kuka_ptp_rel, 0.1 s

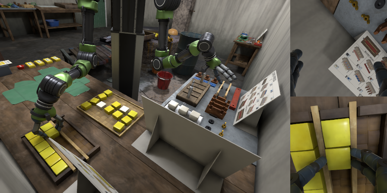R joints 8 11 89 -22 -66 -144, 582 -332 45, 0 0 -100, -76 66 0, 42, tips 0 -30 145, 12 29 147, -12 29 147. L joints 36 1 134 -32 -110 -43, 416 547 287, 61 56 -56, -77 25 -59, 126, tips 0 75 145, 12 -74 147, -12 -74 147. Torso joints 650. Base. Camera 1061 21 622, -80 12 -58, 7 99 11

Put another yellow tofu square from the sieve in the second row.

R: GRIP(47.1)
